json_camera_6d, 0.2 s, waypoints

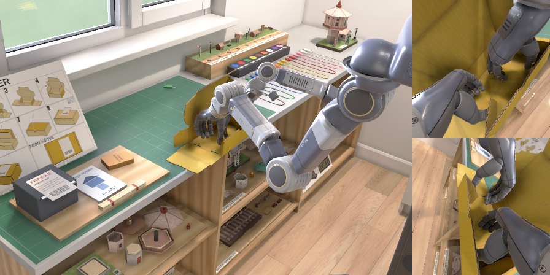R 96 -21 1632, -7 86 51, -92 14 -36, 50, tips 15 13 124, 21 78 125, 4 79 125, -12 79 122, -28 81 109. L 27 -3 1547, 4 85 52, 54 42 -73, 41, tips 13 -17 125, 21 -73 125, 4 -72 125, -12 -73 122, -28 -75 109. Base. Camera 1572, 6 -86 -50
{"right": {"position": [0.096, -0.021, 1.632], "rotation": [0.381, 0.494, -0.781, -0.922, 0.140, -0.361], "gripper": 0.050, "thumb": [0.015, 0.013, 0.124], "index": [0.021, 0.078, 0.125], "middle": [0.004, 0.079, 0.125], "ring": [-0.012, 0.079, 0.122], "little": [-0.028, 0.081, 0.109]}, "left": {"position": [0.027, -0.003, 1.547], "rotation": [0.842, -0.309, 0.442, 0.538, 0.424, -0.728], "gripper": 0.041, "thumb": [0.013, -0.017, 0.125], "index": [0.021, -0.073, 0.125], "middle": [0.004, -0.072, 0.125], "ring": [-0.012, -0.073, 0.122], "little": [-0.028, -0.075, 0.109]}, "base": [0.000, 0.000, 0.000]}

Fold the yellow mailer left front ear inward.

{"right": {"position": [0.097, -0.007, 1.640], "rotation": [0.381, 0.490, -0.784, -0.922, 0.141, -0.359], "gripper": 0.035, "thumb": [0.013, 0.021, 0.124], "index": [0.021, 0.082, 0.126], "middle": [0.003, 0.078, 0.125], "ring": [-0.012, 0.079, 0.122], "little": [-0.028, 0.081, 0.109]}, "left": {"position": [0.045, -0.003, 1.553], "rotation": [0.835, -0.254, 0.488, 0.551, 0.378, -0.744], "gripper": 0.040, "thumb": [0.015, -0.017, 0.125], "index": [0.021, -0.073, 0.125], "middle": [0.004, -0.072, 0.125], "ring": [-0.012, -0.073, 0.121], "little": [-0.027, -0.075, 0.109]}, "base": [0.000, 0.000, 0.000]}
